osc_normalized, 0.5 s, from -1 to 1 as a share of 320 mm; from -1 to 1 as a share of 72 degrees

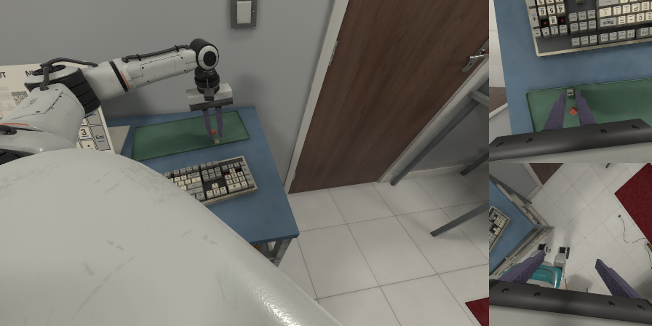R 314 -200 1265, 0 0 -100, 0 -100 0, 128. L 458 478 893, 0 0 -100, -87 50 0, 25. Base. Head 41 49. Camera 129 52 1337, 50 44 -75, 66 -75 0

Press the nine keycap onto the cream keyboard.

[0.000, 0.000, 0.000, 0.000, 0.000, 0.000, -1.00, 0.003, 0.004, -0.071, 0.000, 0.000, 0.000, 0.61, 0.000, 0.000, 0.000, 0.000, 0.000]
